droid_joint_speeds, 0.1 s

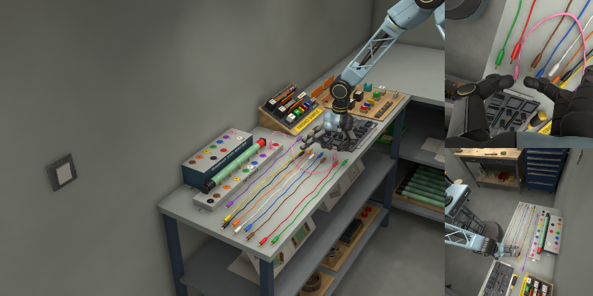R joints 46 49 25 107 -36 30 -15, 650 -280 48, 6 1 -100, 95 30 6, 17, tips 0 -21 158, 30 125 157, 0 19 160, -30 123 159. Torso joints 605. Base. Camera 141 1331 1099, 46 -71 -52, -86 -51 -7

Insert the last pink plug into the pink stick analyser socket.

[-0.08, 0.09, -0.10, -0.02, -0.01, -0.09, 0.11, 0.89, 0.000, 0.000, 0.000, 0.000, 0.000, 0.000, 0.000, 0.000, 0.000, 0.000, 0.000, 0.000, -0.001, 0.000, 0.000, 0.00]
